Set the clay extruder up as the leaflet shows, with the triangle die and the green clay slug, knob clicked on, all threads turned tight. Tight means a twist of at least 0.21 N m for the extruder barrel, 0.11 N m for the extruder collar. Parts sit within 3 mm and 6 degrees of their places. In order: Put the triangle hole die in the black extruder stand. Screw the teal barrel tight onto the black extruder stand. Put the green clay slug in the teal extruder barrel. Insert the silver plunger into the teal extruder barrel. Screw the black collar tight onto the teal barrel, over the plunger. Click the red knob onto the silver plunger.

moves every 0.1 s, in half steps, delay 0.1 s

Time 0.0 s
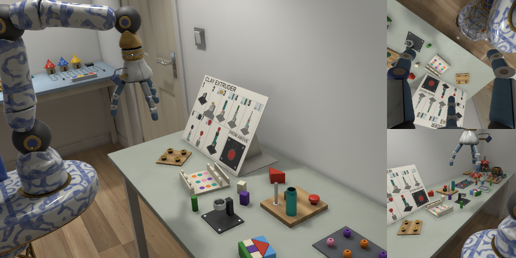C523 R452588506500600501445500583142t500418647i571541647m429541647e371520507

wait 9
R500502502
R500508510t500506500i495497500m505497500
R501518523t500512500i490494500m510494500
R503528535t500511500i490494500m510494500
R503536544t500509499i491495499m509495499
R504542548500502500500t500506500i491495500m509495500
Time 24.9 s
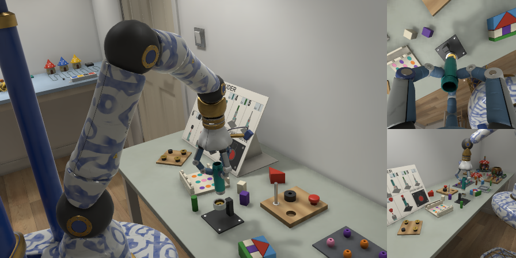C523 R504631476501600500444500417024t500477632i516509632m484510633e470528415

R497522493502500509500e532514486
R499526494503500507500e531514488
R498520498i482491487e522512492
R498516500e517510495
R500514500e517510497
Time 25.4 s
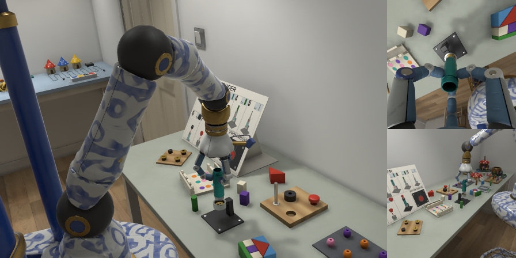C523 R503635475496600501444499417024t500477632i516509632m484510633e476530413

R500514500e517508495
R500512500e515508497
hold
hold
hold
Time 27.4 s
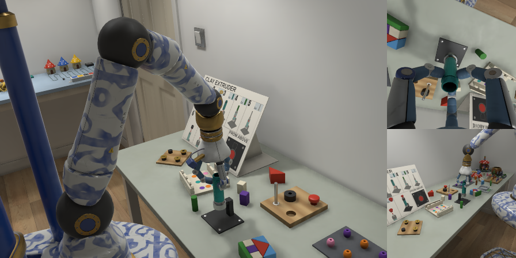C523 R503639477503600503469498595024t500477632i515509632m484510633e465527423

R504500499500610500500
R505500497500610500500
R505500497500610500500
R505500497498610500500
R505500495498610500500
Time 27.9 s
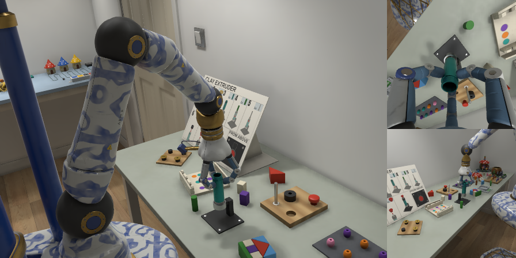C523 R504639477503600498572499569024t500477632i515509632m484510633e462527428

R503500495500610500500
R503500495500610500500
R503500495500610500500
R503500495498610500500t500516489i482493489
R501500494498610500500
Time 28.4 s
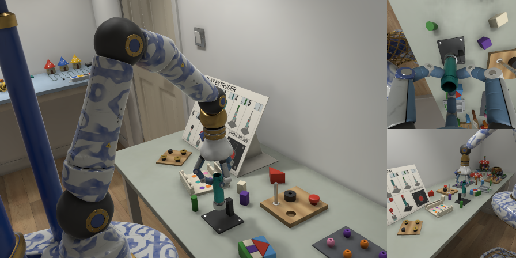C523 R504639477500600496599499485024t500477632i515509632m484510633e461528431

R501500494500610500500
R501500494500610500500
R499500496500610500500
R499500496500610500500
R499500496500610500500
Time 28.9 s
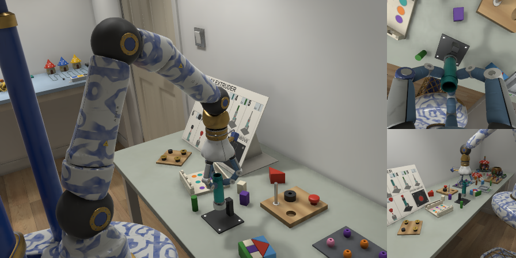C523 R504639476497600498539499408024t500477632i515509632m483509633e459528433

R499500496500610502500
R498500498500606502500
R500500498500588500500i485492489m521486481
R500500498498566500500
R500502498498554500500e476504528
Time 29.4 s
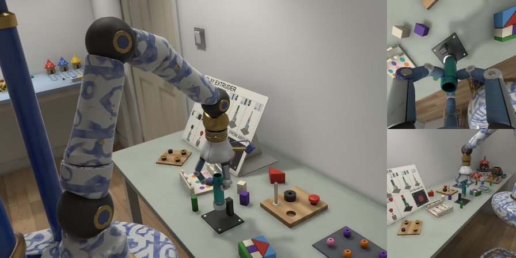C523 R503639476496600502444499417024t500477632i514510632m482509633e456527435

R500502498500552500500e449512557
R501502496500554500500e430524579
R501502496498556500500e422538592
R502500498498538498500e443534568
R502500498500516498500
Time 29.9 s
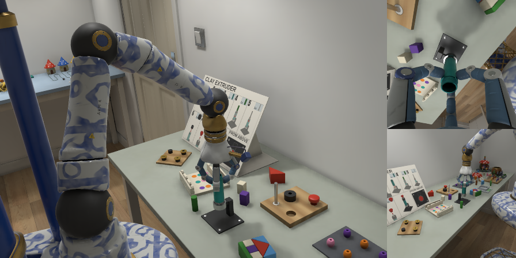C523 R503640476496600503408498461024t500477632i514510632m482509633e442532450

hold
Ri486491490m521487481
R500500500500500500500
hold
hold
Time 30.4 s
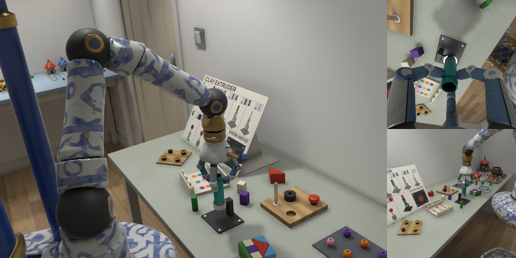C523 R502640476497600504405498468024t500477632i514510632m482509633e439534453

hold
Rt500515491i486491491m521487482
R502500498500498500500t500508495i493495496m511493492
R505500497500496498500t500499500i499500500m501500500e496504507
R505500497500494498500i501500500m499500500
R502500498500492500500t500498500i502500500m499500500
R502500498500482500500t500498500i503500500m499500500
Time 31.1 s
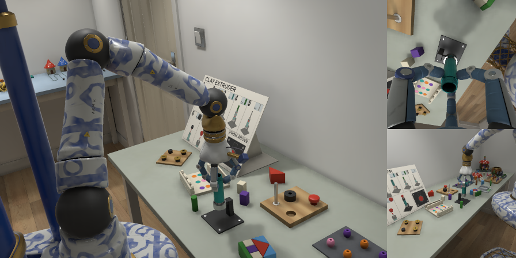C523 R503640476498600504406499466026t500476632i514511632m481511633e438534454

R502500498500466500500t500496500i503501500m498501500
R502500498500434500500t500495500i508504500m495504499
R502500498500406502500t500497500m495504498
R502500498500392502500i506502500m497503499
R502500500500390500500t500501501m499501500
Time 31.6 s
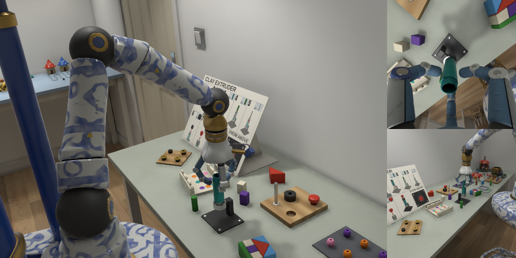C523 R503640476496600502432499427039t500471632i521514632m476514633e442532451

R502500500500390500500
R502498500500390500500
R504500503500390502500
R502500502500390502500e512498490
R502500502500390500500
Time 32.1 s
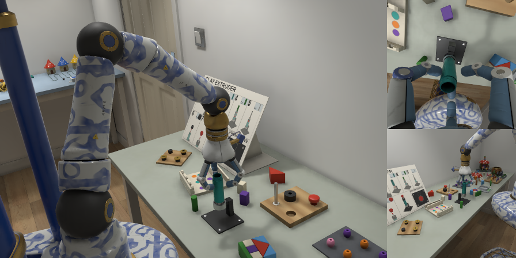C523 R504640476496600498528499404041t500472633i524514633m475515633e448530446

R500500502500390500500
R500498502500390502500
R499498504500390502500
R499500504500390500500
R500500502500390500500
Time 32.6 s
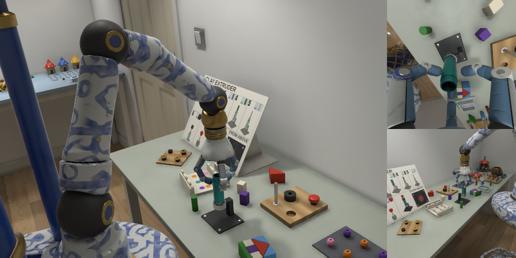C523 R504640476500600495593499464041t500472633i524514633m475515633e451529442

R498500502500390502500
R498500502500390502500e505496485
R498500502500390502500
R496498501500390500500
R496500499502390500500
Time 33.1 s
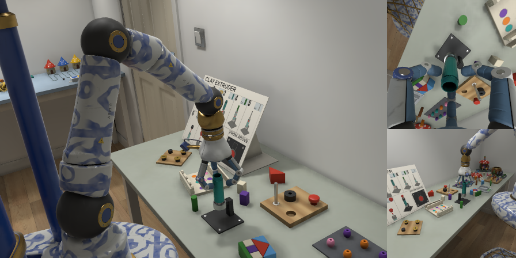C523 R504640477504600497572499569041t500472633i524514633m475515633e453528437

R496500499500390502500
R498500500500390500500
R498500498500390500500
R496498497500390500500
R498498498500390502500e508498491
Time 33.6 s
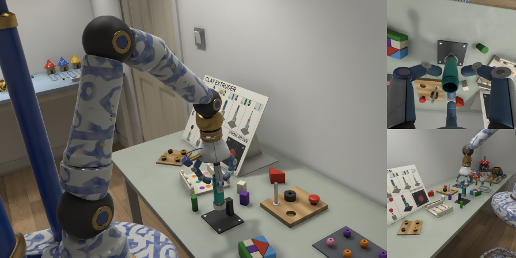C523 R503640477504600502479499598041t500472633i524514633m475515633e456526432

R498500498500390502500
R501500496500390500500
R501500496500390500500
R501500496500388500500
R500500498500390500500
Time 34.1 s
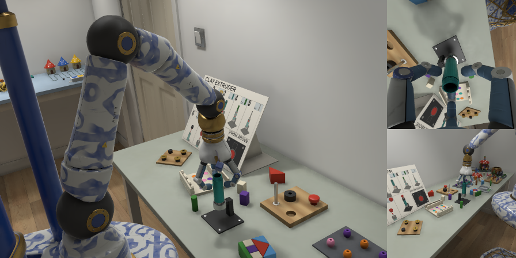C523 R503640476500600504406499533041t500472633i524514633m475515633e459526429

R502500498502394500500
R502500498502414500500
R500498498500436500500
R500498498500446500500
R500500500500448500500e524506483
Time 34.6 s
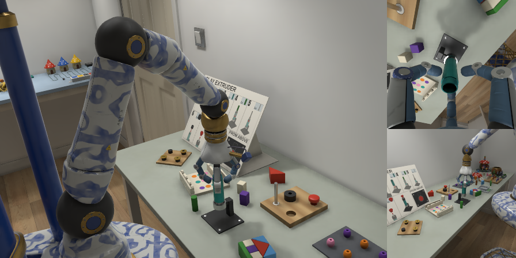C523 R503640476497600503413499450041t500472633i524514633m475515633e463527426

R500502500500448500500e554514456
R502500498502446500500e577524434
R504496501502460500500e563522444
R502496502502482500500
hold
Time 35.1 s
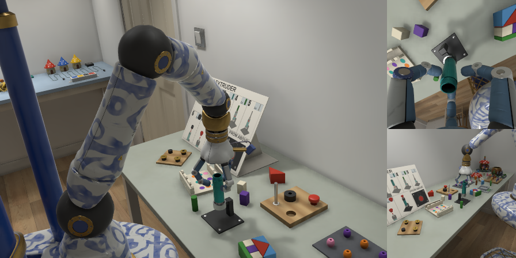C523 R504640475496600501445499417041t500472633i524514633m475515633e476531416

hold
R500500500500502500500t500502500i499499500m501499500
R500498500500504500500t500506500i496498500m504497500e508504493
Re510504490
R500500498500504500500i496498500m504498500
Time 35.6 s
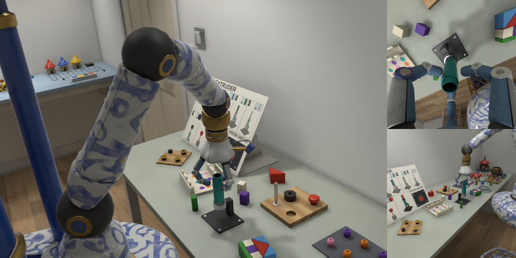C523 R503640476496600501445499416037t500474633i523513633m476514633e477531414

R500500500500504500500t500498500i496497500m505498500e508504493
R500500500500506500500i496497500m505498500e510506490
R500500498500520500500i496498500m504497500e506504491
R498500500500540500500i496498500m500500499
R498500502500572500500i496498500
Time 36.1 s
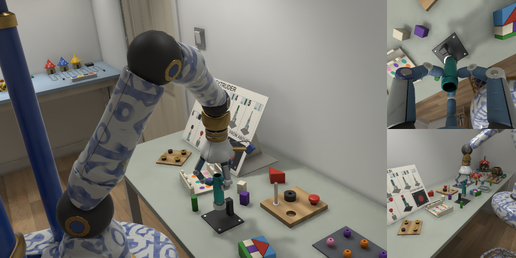C523 R503640476496600501439499421028t500475633i517510633m481511633e479533412

R498500502500596502500t500502499i499500499m501499499
R497500504500606502500t500508497i492496495m509493495
R498500502500610500500t500513493i485492488m517489489e464484527
R499500504500610500500t500516491i480489483m521487484
R499500504500610500500
